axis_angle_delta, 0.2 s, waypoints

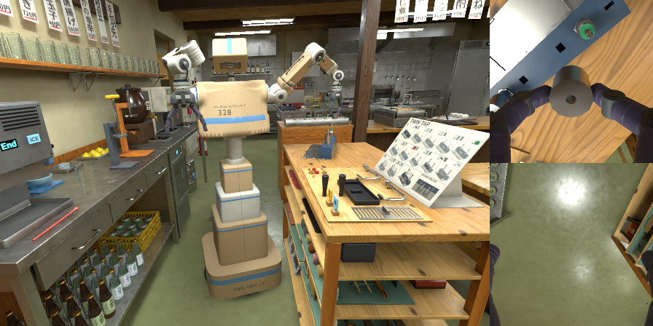R 488 -283 1139, 0 0 -100, 0 100 0, 126, tips 0 -74 146, 0 74 147. L 37 675 1091, 1 0 -100, -24 97 0, 30, tips 0 24 145, 0 -23 146. Base. Camera 1482 -296 1296, -93 23 -30, 25 97 -4

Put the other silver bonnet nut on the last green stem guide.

right position: -0.1 0.0 0.0
left position: -2.7 1.5 -0.9; rotation: -0.01 0.15 0.99 3.5; gripper: 1.6; thumb: 0.0 -2.6 -1.2; index: 0.0 3.8 -1.9
base: 0.0 0.0 0.0
